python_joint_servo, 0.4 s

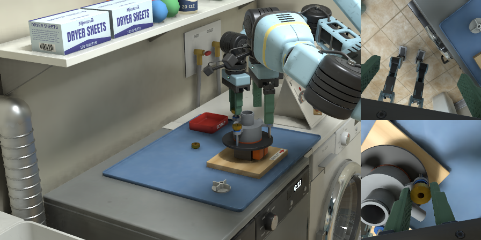R joints -4 107 30 111 -76 85 -165, 420 -442 159, 0 0 -100, 24 -97 0, 27. L joints 141 9 -85 87 -65 100 -99, 432 -20 306, 0 0 -100, 0 -100 0, 110. Torso joints 420. Base. Camera 735 1301 794, -8 -93 -35, -99 10 -5
right.servo_j([-0.069, 1.874, 0.528, 1.939, -1.326, 1.475, -2.873])
right.gripper.move(0.027)
left.servo_j([2.453, 0.151, -1.476, 1.513, -1.137, 1.746, -1.720])
left.gripper.move(0.110)
torso.move(0.420)
base.move(0.000, 0.000, 0.000)

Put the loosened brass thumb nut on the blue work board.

right.servo_j([-0.037, 1.913, 0.508, 1.864, -1.281, 1.489, -2.506])
right.gripper.move(0.000)
left.servo_j([2.453, 0.150, -1.476, 1.511, -1.138, 1.746, -1.721])
